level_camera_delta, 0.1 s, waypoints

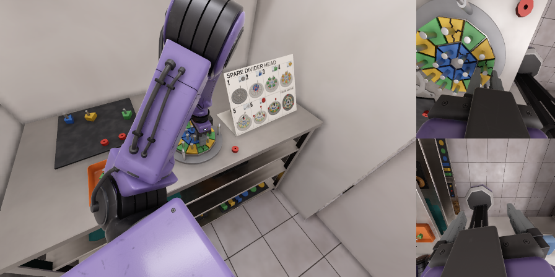R 371 244 -5, 0 100 0, 62 0 -79, 94. L -29 543 481, 0 100 0, 42 0 -91, 24. Base. Head 52 48. Camera 629, 0 74 67, 100 0 0

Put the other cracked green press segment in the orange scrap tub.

R500500501 L500527501500500498500 B500500500 E495499
